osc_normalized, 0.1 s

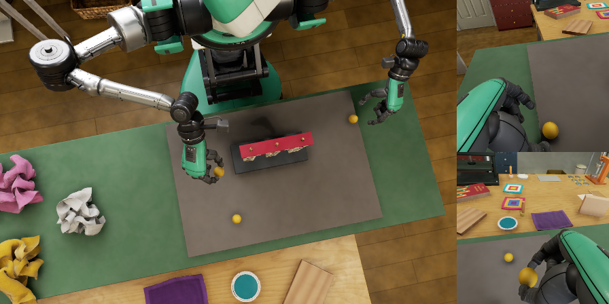R 533 -135 998, 26 43 -86, 87 -50 1, 14, tips 15 25 124, 16 64 126, 6 45 62, -10 43 55, -22 42 51. L 424 372 869, 10 -50 -86, -98 -19 -1, 35, tips 15 -13 124, 15 -81 125, 6 -44 74, -10 -40 67, -21 -39 60. Base. Camera 602 -119 1865, -13 3 -99, 19 98 0

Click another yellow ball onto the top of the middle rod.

[-0.078, 0.091, 0.053, 0.000, 0.000, 0.000, 1.00, 0.000, 0.000, 0.000, 0.000, 0.000, 0.000, 0.000, 0.000, 0.000, 0.000, 0.000, 0.000, 0.000, 0.000, 0.000, 0.000, 0.000, 0.000, 0.000, 0.000, 0.000, 0.28, 0.000, 0.000, 0.000, 0.000, 0.000, 0.000, 0.000, 0.000, 0.000, 0.000, 0.000, 0.000, 0.000, 0.000, 0.000, 0.000, 0.000, 0.000]
